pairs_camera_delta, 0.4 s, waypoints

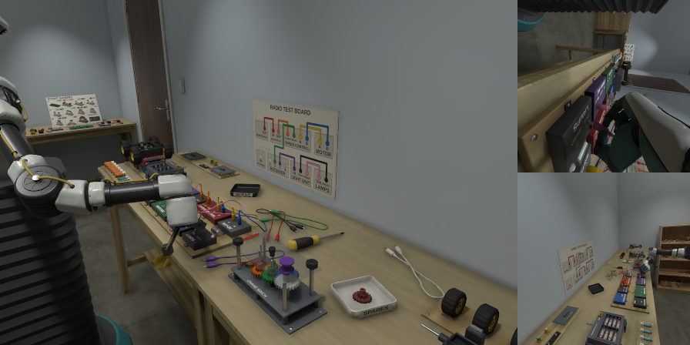R -182 155 1069, 49 34 80, -78 -23 58, 0, tips 19 36 106, 19 56 108, 7 45 62, -10 44 56, -23 43 51. Base. Camera 533, -3 -95 -31

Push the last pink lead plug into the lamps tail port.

position x=-2 y=-10 z=+3 rotation rx=-4.7 ry=-1.0 rz=+3.4 grip=+1 thumb thumb_x=+1 thumb_y=+12 thumb_z=-7 index index_x=+2 index_y=-11 index_z=-6 middle middle_x=+0 middle_y=+0 middle_z=+0 ring ring_x=+0 ring_y=+0 ring_z=-1 little little_x=+0 little_y=+0 little_z=+0 | base forward=+0 left=+0 turn_left=+0.0
